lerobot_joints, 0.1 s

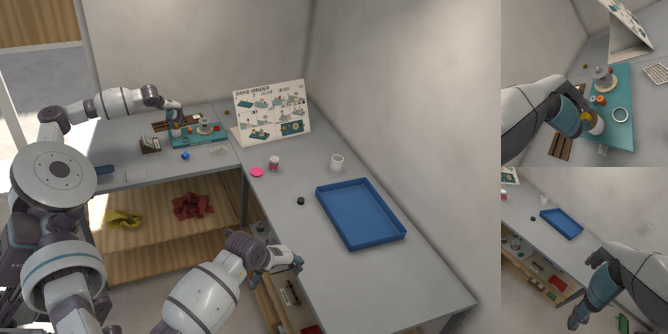R joints 36 109 20 108 99 -67 25, 658 -498 315, 0 0 -100, 100 0 0, 119, tips 21 -14 152, 30 130 154, 6 130 155. L joints 123 81 -81 91 67 -64 39, 766 672 99, 3 1 -100, -90 -43 -3, 12, tips 21 -42 152, 34 -75 154, 10 -74 153. Torso joints 266. Base. Camera 212 -1084 1387, 38 65 -66, 88 -48 4
{"right_j1.pos": 36.0, "right_j2.pos": 108.8, "right_j3.pos": 19.7, "right_j4.pos": 108.0, "right_j5.pos": 98.8, "right_j6.pos": -67.1, "right_j7.pos": 25.5, "right_grip.pos": 100, "right_thumb_x.pos": 21.3, "right_thumb_y.pos": -13.6, "right_thumb_z.pos": 151.9, "right_index_x.pos": 29.9, "right_index_y.pos": 129.6, "right_index_z.pos": 153.6, "right_middle_x.pos": 5.8, "right_middle_y.pos": 130.3, "right_middle_z.pos": 154.5, "left_j1.pos": 122.9, "left_j2.pos": 81.3, "left_j3.pos": -80.6, "left_j4.pos": 90.9, "left_j5.pos": 66.5, "left_j6.pos": -64.1, "left_j7.pos": 39.1, "left_grip.pos": 10, "left_thumb_x.pos": 20.8, "left_thumb_y.pos": -42.0, "left_thumb_z.pos": 152.4, "left_index_x.pos": 33.7, "left_index_y.pos": -74.8, "left_index_z.pos": 154.3, "left_middle_x.pos": 9.5, "left_middle_y.pos": -74.2, "left_middle_z.pos": 153.5, "t1.pos": 265.8, "forward.pos": 0.0, "left.pos": 0.0, "turn_left.pos": 0.0}

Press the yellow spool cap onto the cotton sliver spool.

{"right_j1.pos": 34.9, "right_j2.pos": 109.8, "right_j3.pos": 20.1, "right_j4.pos": 107.7, "right_j5.pos": 99.2, "right_j6.pos": -66.5, "right_j7.pos": 25.6, "right_grip.pos": 100, "right_thumb_x.pos": 21.2, "right_thumb_y.pos": -13.5, "right_thumb_z.pos": 151.9, "right_index_x.pos": 30.0, "right_index_y.pos": 129.5, "right_index_z.pos": 153.6, "right_middle_x.pos": 5.7, "right_middle_y.pos": 130.2, "right_middle_z.pos": 154.5, "left_j1.pos": 121.2, "left_j2.pos": 80.9, "left_j3.pos": -81.6, "left_j4.pos": 90.1, "left_j5.pos": 66.5, "left_j6.pos": -62.3, "left_j7.pos": 39.4, "left_grip.pos": 0, "left_thumb_x.pos": 25.1, "left_thumb_y.pos": -77.5, "left_thumb_z.pos": 137.1, "left_index_x.pos": 30.1, "left_index_y.pos": -55.0, "left_index_z.pos": 146.5, "left_middle_x.pos": 8.0, "left_middle_y.pos": -56.4, "left_middle_z.pos": 145.1, "t1.pos": 264.9, "forward.pos": 0.0, "left.pos": 0.0, "turn_left.pos": 0.0}
